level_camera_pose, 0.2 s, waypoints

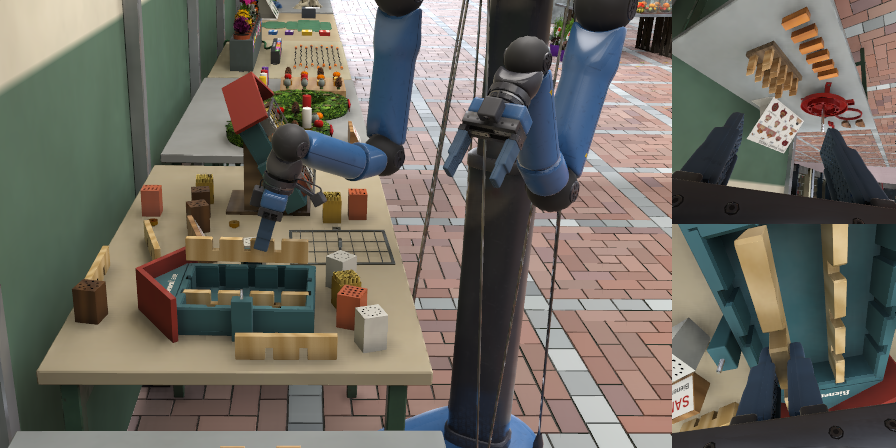R -137 657 1570, -26 97 1, -2 0 -100, 13. L 227 391 1243, -43 71 -56, 79 0 -61, 72. Base. Camera 797, 1 36 93, 100 -2 0
R466664643474597501498500400013 L557598561457571444579500439072 B500500500

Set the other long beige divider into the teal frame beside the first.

R467671641474597500500500400000
